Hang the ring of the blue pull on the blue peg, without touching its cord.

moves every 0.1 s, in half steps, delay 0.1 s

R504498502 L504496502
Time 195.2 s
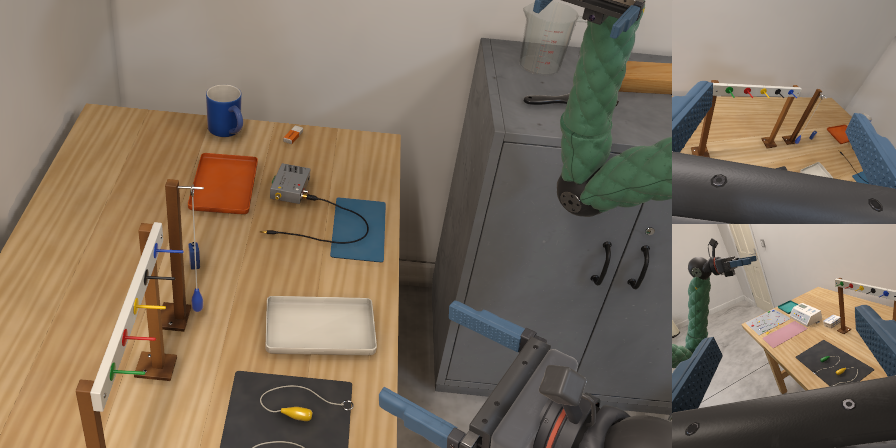C539 R595627533443507418418500557110e647746592 L528642382420507560558486580110e627744308

L502498504
L499500512498500498500
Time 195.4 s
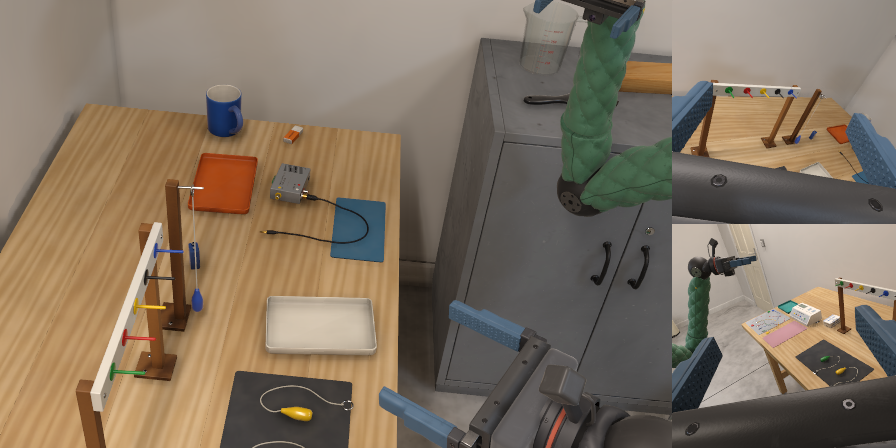C539 R595627533443507418418501557110e647746592 L528642382420507560558486580110e627744308

L495504526496498496500
L486512547494498492500
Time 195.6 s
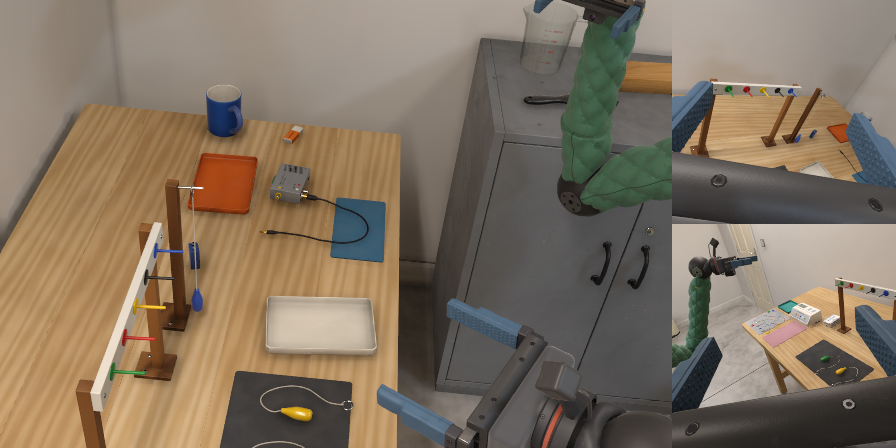C539 R595627533443507418418501557110e647746593 L528643383420508559558486580110e626743308

L477518569495496488500
L472524585493496484500
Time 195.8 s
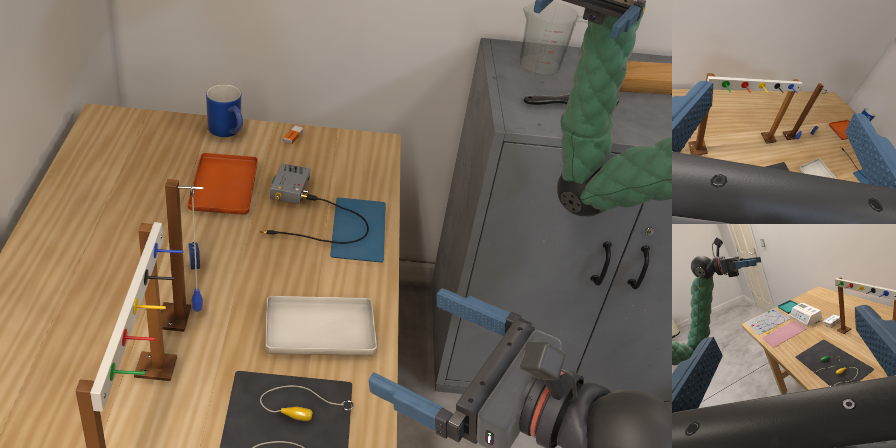C539 R595627533443507418418500557110e647746593 L525645389420512558557485581110e623741307

L469526595491494482500
L467528599491494482500
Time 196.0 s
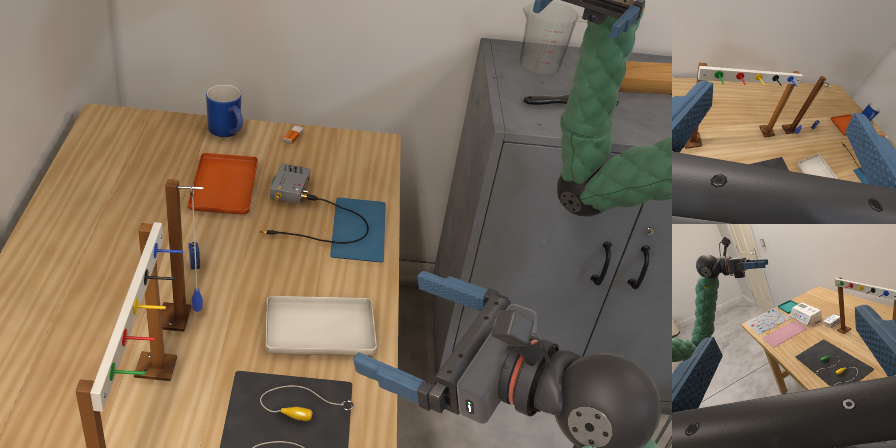C539 R595627533443507418418501557110e647746593 L522648398420519556554484583110e616738308

L467528599491494482500
L467526597491494484500
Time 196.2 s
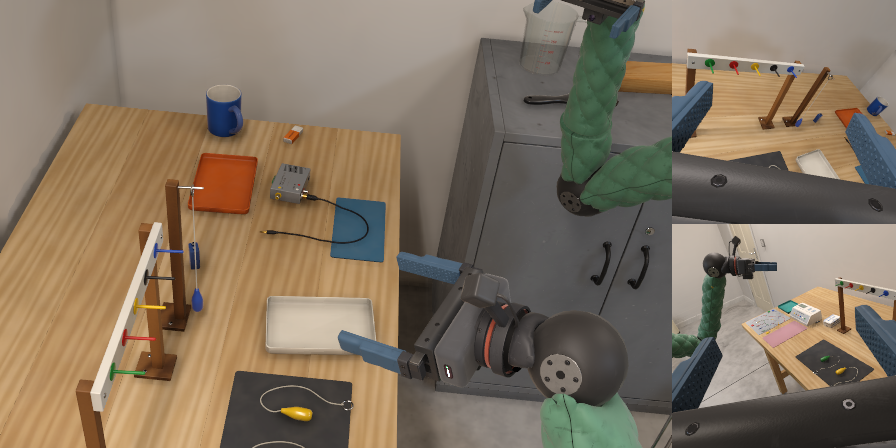C539 R595628533443507418418501557110e647746593 L518651409420526554551484584110e607734310

L467526599493492484489
L465528598493492486500
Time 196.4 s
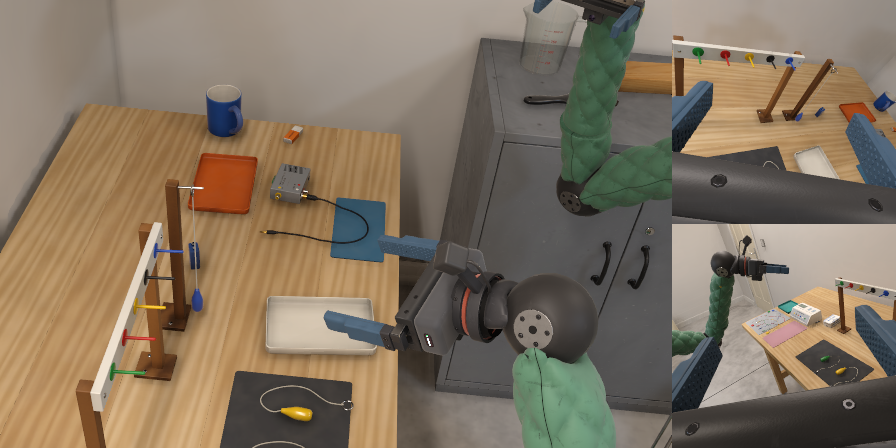C539 R595627533443507418418501557110e647746593 L514654419420533550548483586110e597731316

L465528596493492486479
L465528594493492486500e425502601
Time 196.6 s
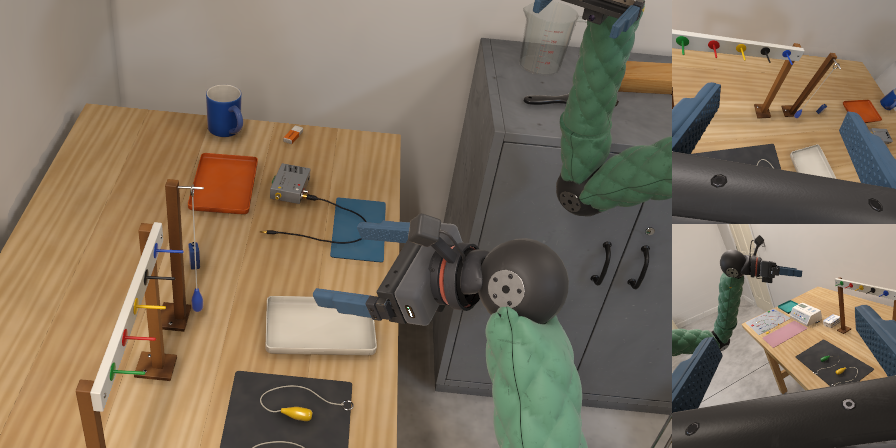C539 R595628534443507418418501557110e647746593 L510658429420538547544483588090e588731324

L465528594493492486490
L463528594493490488500
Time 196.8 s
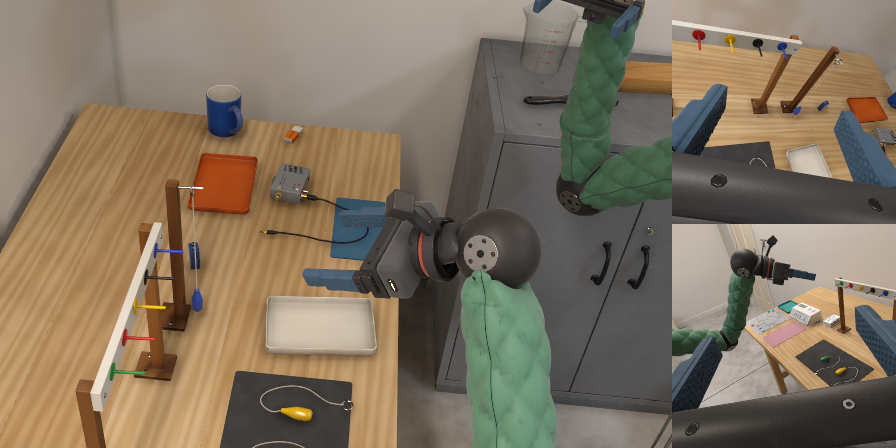C539 R595628534443507418418501557110e647746593 L506661439421544543540483590080e580730335

L464528592492490490489
L464528590492490490500
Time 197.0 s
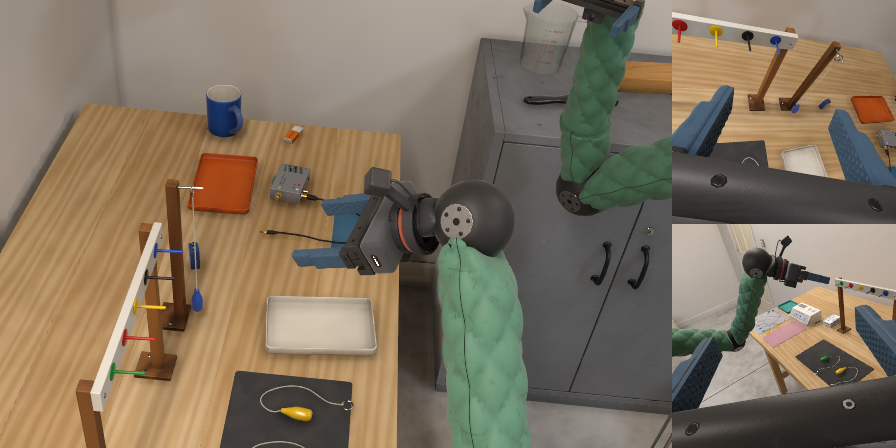C539 R595628534443507418418501557110e647746593 L502665450422549539536484592070e573730345

L462528590492490490490e449474572
L460528590494488492500e442440537
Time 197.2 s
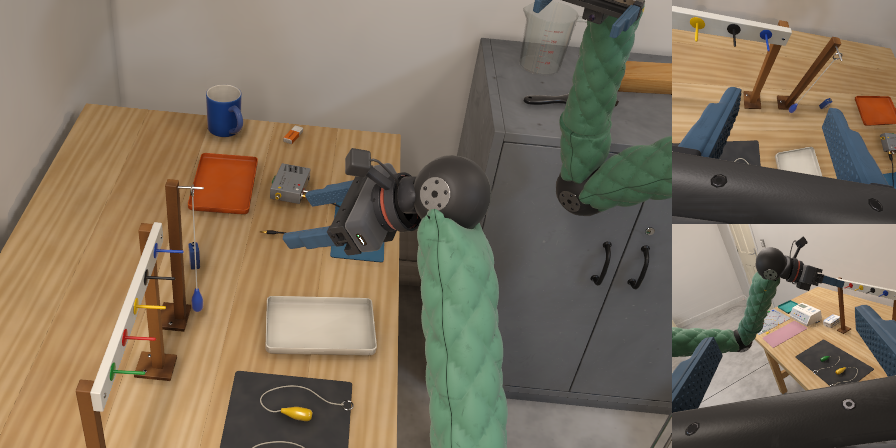C539 R595628534443507418418501557110e647746593 L498668460422553535532486594059e568729355

L458530588494488492490e437416519
L458530586492488492500e435402519
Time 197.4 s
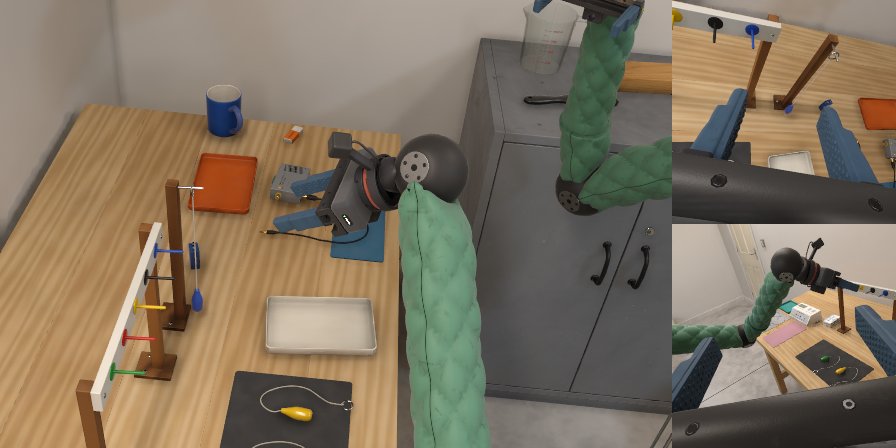C539 R595628534443507418418501557110e647746593 L493671470422556529527487595049e562723360

L458532584492490494496e437400527
L454532582492490494500e442402535
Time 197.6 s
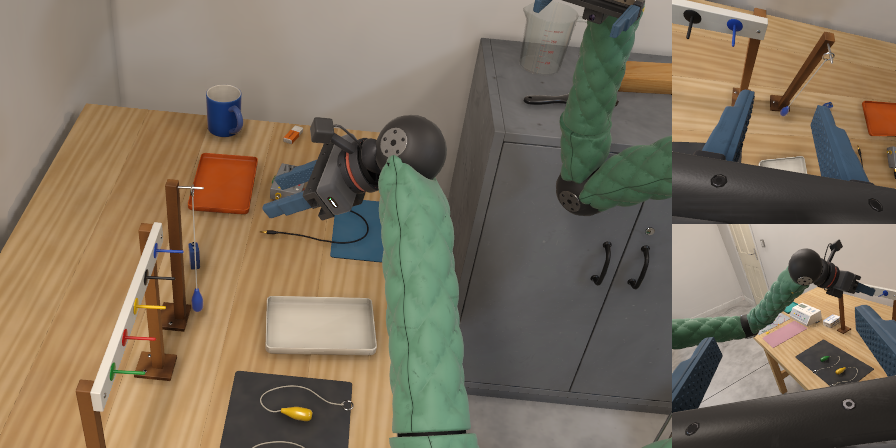C539 R595628534443507418418501557110e647746593 L489675480423559524522490597044e555713362

L450534580492488494500e448410550
L446532580492488496500e453414562
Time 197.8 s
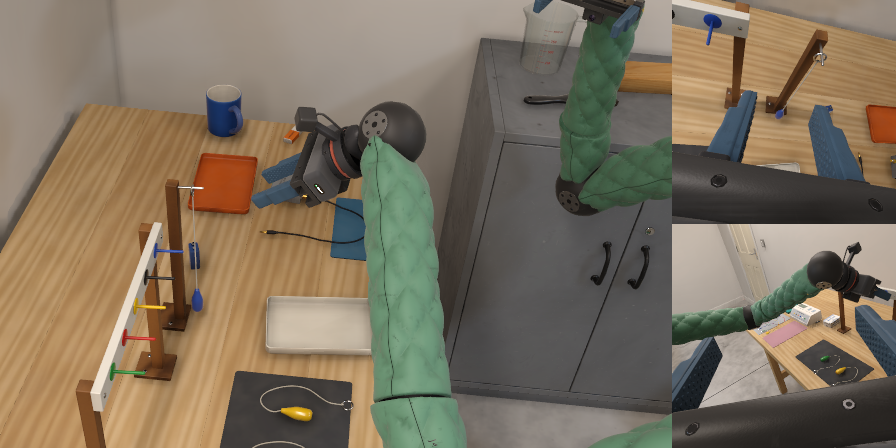C539 R595628534443507418418501557110e647746593 L483679489423561519518493598044e549702365

L447536572492488496500e459416562
L447534558494490496500e469432561
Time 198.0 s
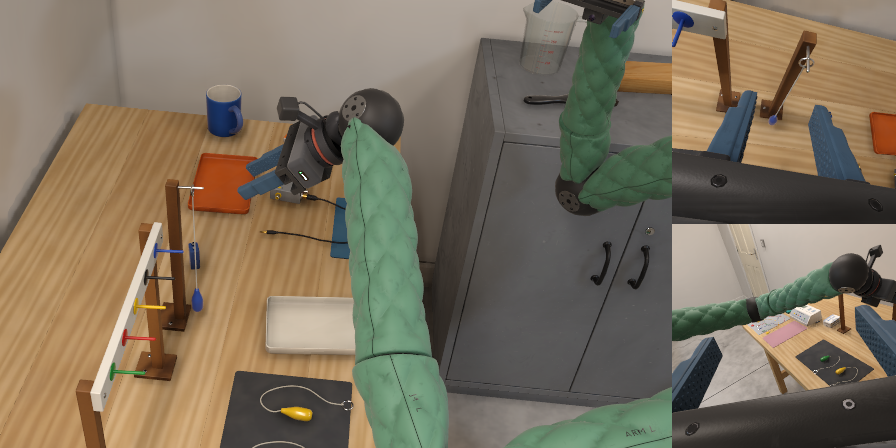C539 R595628534443507418418501557110e647746593 L477683498423563513513496599044e543693372

L450530542494492498500e481462559
L463522522496494498500e490482546
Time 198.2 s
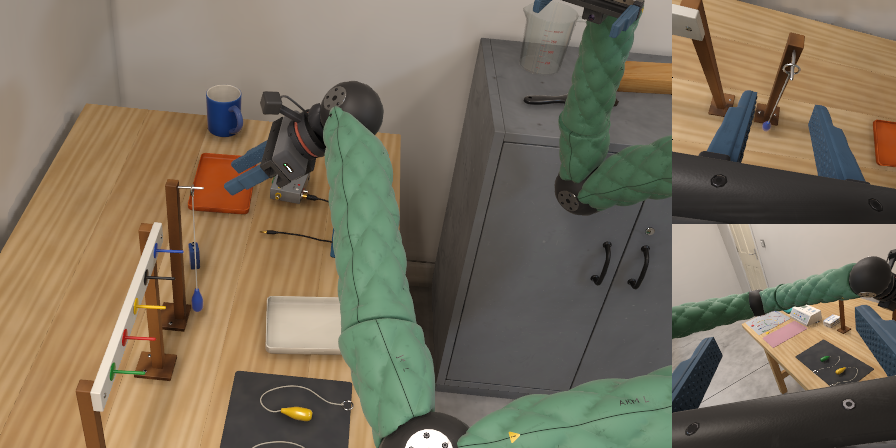C539 R595628534443507418418501557110e647746593 L472687504423564508509498600044e540684378

L478514509e495488524
L490504498500498500500e497494512
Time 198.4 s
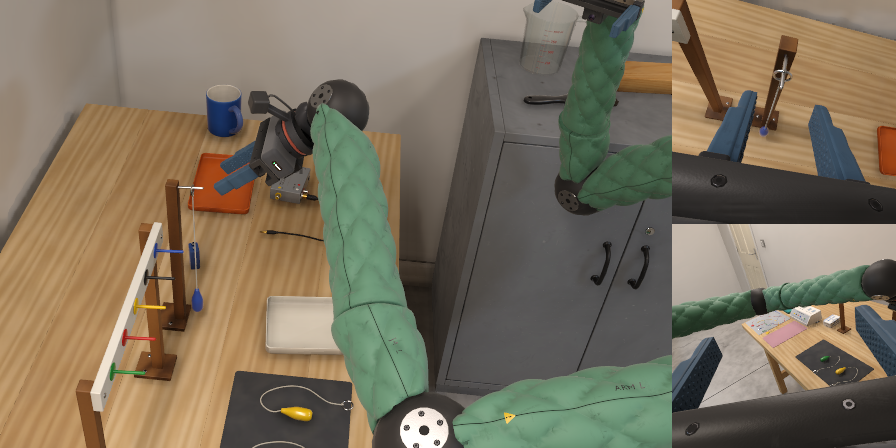C539 R595628534443507418418501557110e647745593 L468690506424564505507500600044e539682383

hold
hold
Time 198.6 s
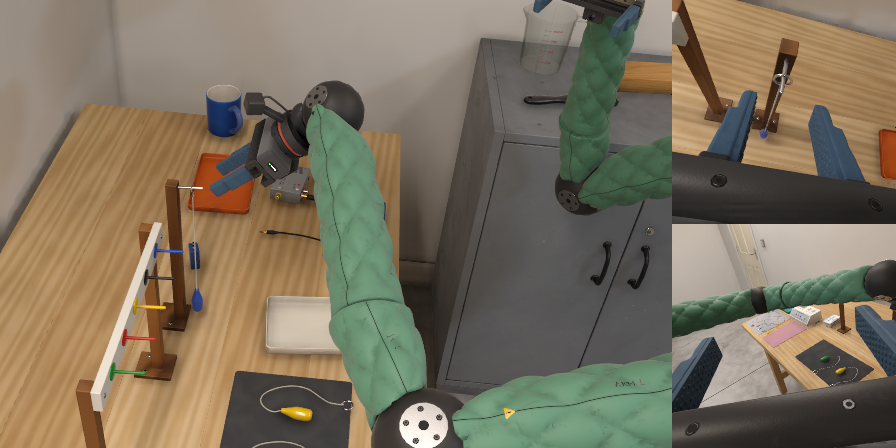C539 R595628534443507418418501557110e647745593 L467690506423564505506500600044e539681383

hold
L502498498
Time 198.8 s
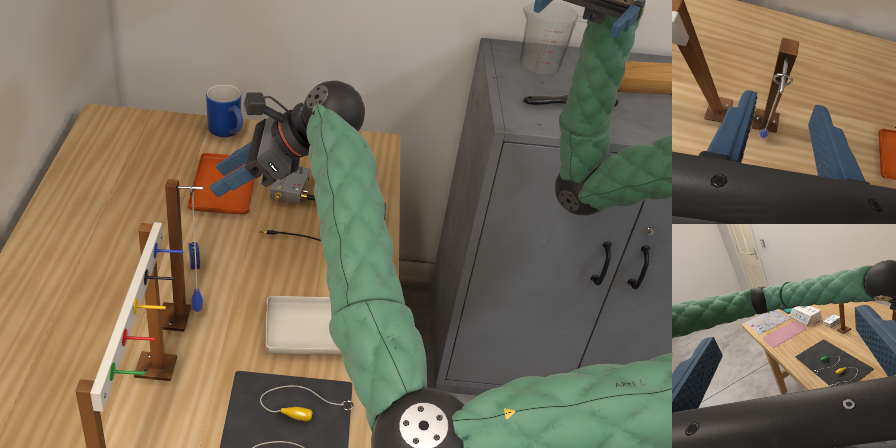C539 R596628534443507418418501557110e647746593 L467690506423564505506500600044e539681383

hold
L502494496
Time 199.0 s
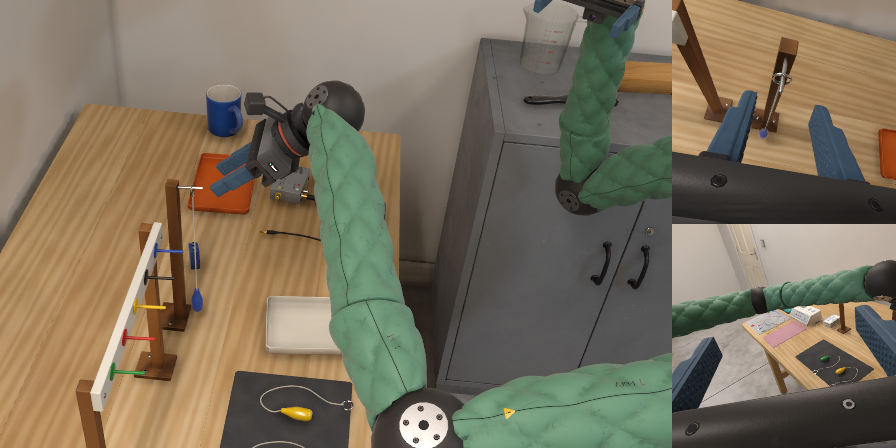C539 R595628534443507418418501557110e647746593 L467690506424564505506500600044e539681383

hold
hold
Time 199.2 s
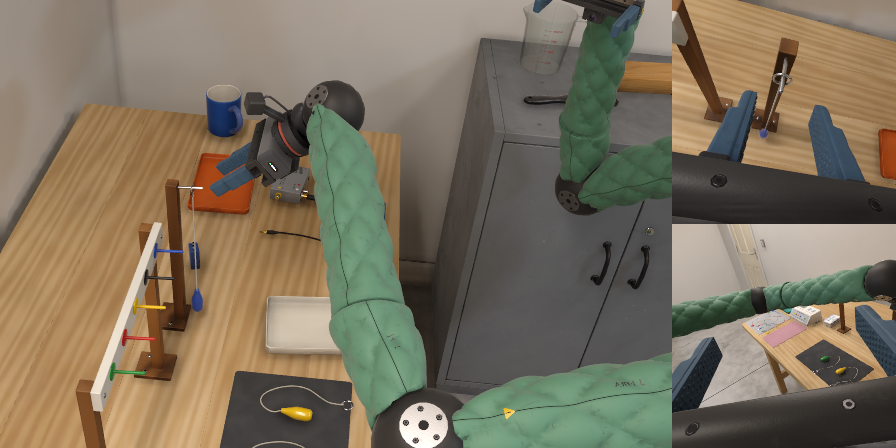C539 R595628534443507418418501557110e647746593 L467690506424564505506500600044e539681383

hold
hold
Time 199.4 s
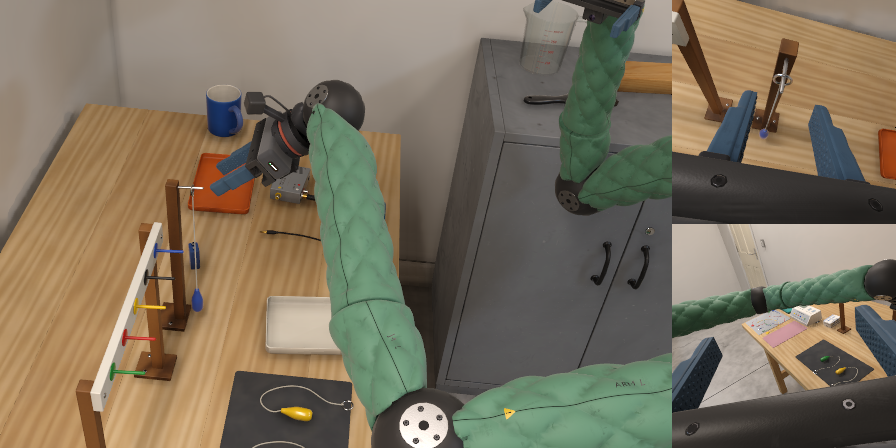C539 R595628534443507418418501557110e647746593 L467690506424564505506500600044e539681383

hold
hold
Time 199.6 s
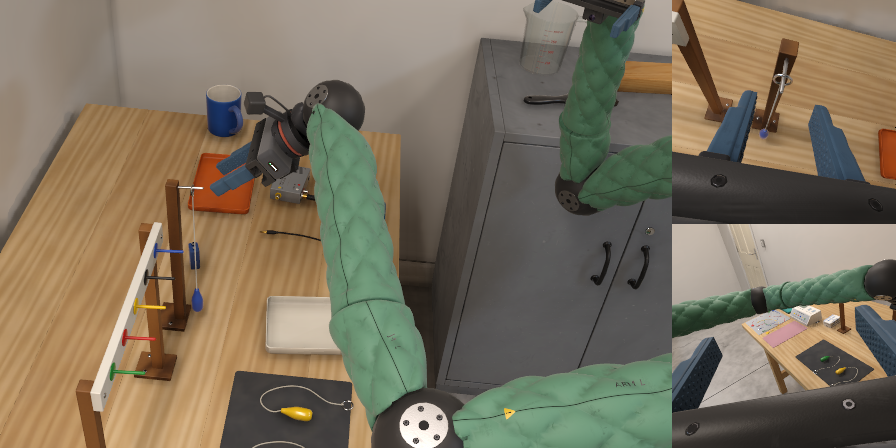C539 R595628534443507418418501557110e647746593 L467690506424564505506500600044e539681383

L502498496
L494502496
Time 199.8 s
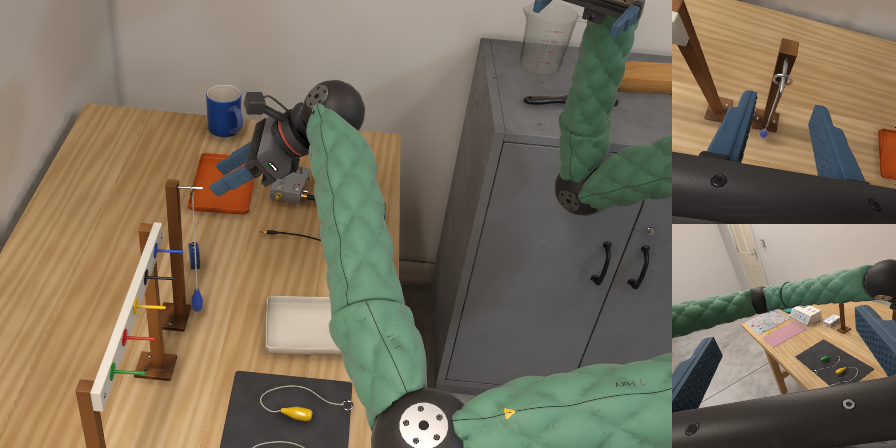C539 R595628534443507418418501557110e647746593 L467690506424564505506500600044e539681383

L482508497
L472516499
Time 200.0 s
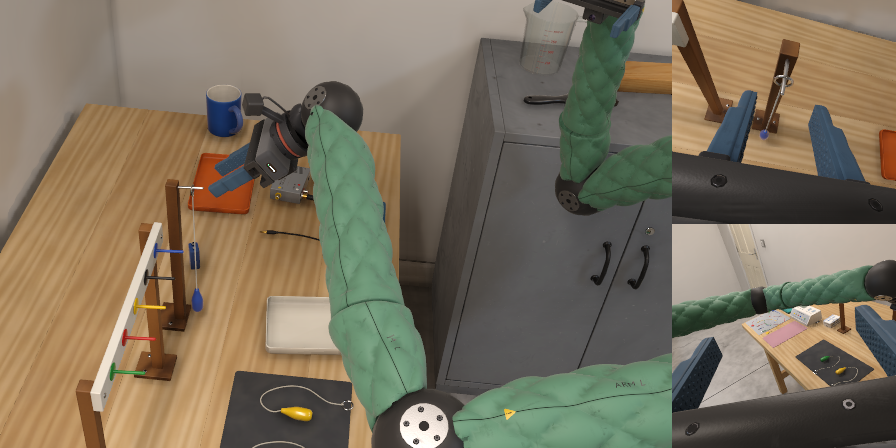C539 R595628534443507418418501557110e647746593 L466691506424564505506500600044e539681383

L464520498
L466518496
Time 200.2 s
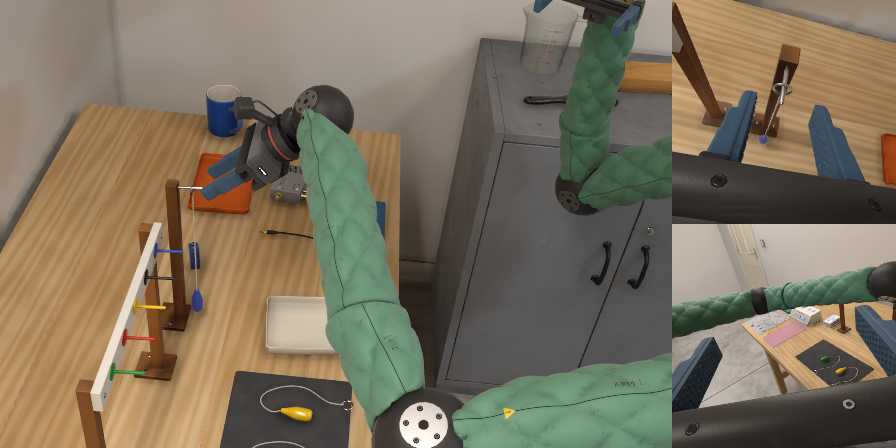C539 R595628534443507418418501557110e647746593 L461694506424564505506500600044e539682384

L472514497
L482510497
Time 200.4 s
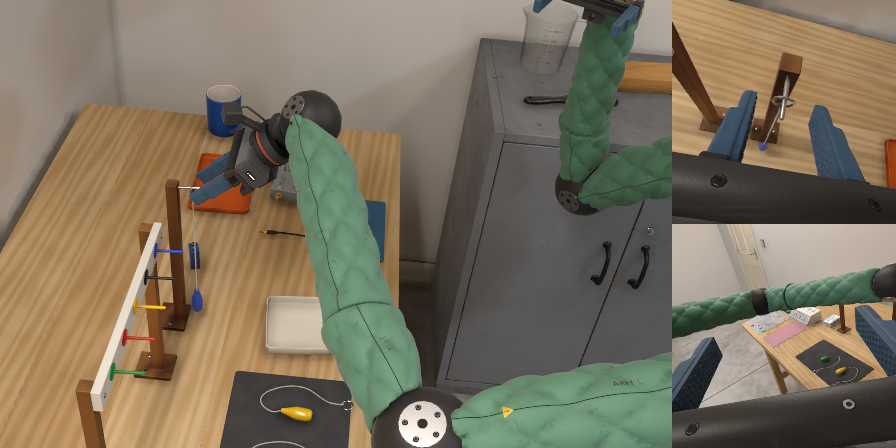C539 R595628534443507418418501557110e647746593 L459695506424564505506500600044e539682384

L488504497
hold
